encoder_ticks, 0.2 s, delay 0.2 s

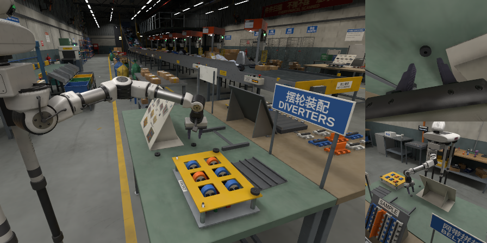R joints -39 99 108 67 94 83 72, 885 159 61, 6 34 -94, -98 19 1, 47. Torso joints 681. Base. Camera 534 -775 534, 27 89 -36, 96 -29 -1
1602,3170,3281,2814,3123,2989,2870,47,681,0,0,2048

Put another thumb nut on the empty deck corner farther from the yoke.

1603,3148,3296,2817,3137,2969,2858,47,681,0,0,2048
